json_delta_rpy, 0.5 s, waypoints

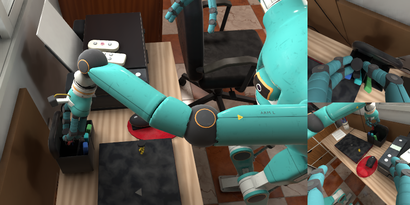R 374 -141 355, 48 62 -62, 69 -70 -17, 126, tips 0 -75 146, 12 74 147, -12 74 147. L 747 92 180, 43 18 -88, 38 -92 -1, 17, tips 0 15 146, 12 -20 147, -12 -17 146. Camera 550 596 883, -6 -64 -77, -100 9 0

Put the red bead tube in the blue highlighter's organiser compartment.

{"right": {"rotation": {"roll": 0.1, "pitch": 0.0, "yaw": 0.0}}, "left": {"position": {"x": 22.0, "y": -1.8, "z": -57.4}, "rotation": {"roll": 0.0, "pitch": -0.6, "yaw": -0.2}, "grip": 0.01, "thumb": {"thumb_x": 0.0, "thumb_y": -7.4, "thumb_z": -2.5}, "index": {"index_x": 0.0, "index_y": 7.0, "index_z": -2.0}, "middle": {"middle_x": 0.0, "middle_y": 4.1, "middle_z": -1.1}}}
